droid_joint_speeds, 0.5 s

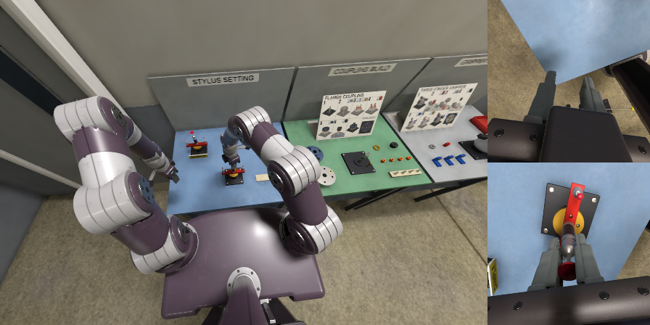R joints -27 48 31 73 -1 28 -87, 453 7 1014, 0 -1 -100, -91 -41 1, 20. L joints 19 23 36 104 0 16 -54, 372 297 1081, 1 0 -100, -56 -83 -1, 34. Torso joints 935. Base. Camera 10 -6 1794, 50 -5 -86, -11 -99 0

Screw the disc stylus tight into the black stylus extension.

[0.00, 0.00, 0.00, -0.01, 0.00, 0.00, 2.10, 1.00, 0.00, 0.00, 0.00, 0.00, 0.00, 0.00, 0.00, 0.64, 0.000, 0.000, 0.000, 0.000]
